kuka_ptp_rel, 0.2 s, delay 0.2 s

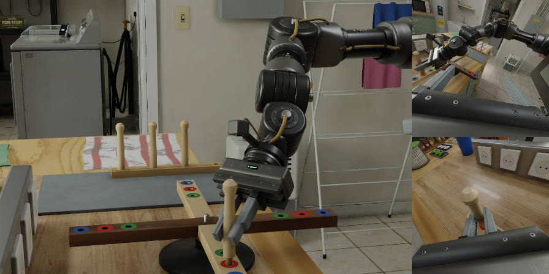R joints 93 3 -107 73 -25 -21 -65, 715 113 1035, 63 53 -57, 64 -77 0, 15. L joints 37 56 -5 135 -58 20 -88, 423 188 1199, 23 -94 -24, -97 -25 4, 110. Torso joints 770. Camera 1012 909 1389, -30 -92 -24, -95 31 0

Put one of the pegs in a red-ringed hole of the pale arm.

R: PTP_REL {A1 -0.54, A2 -0.01, A3 -0.22, A4 -0.20, A5 0.74, A6 -0.14, A7 -0.43}
R: GRIP(0.0)
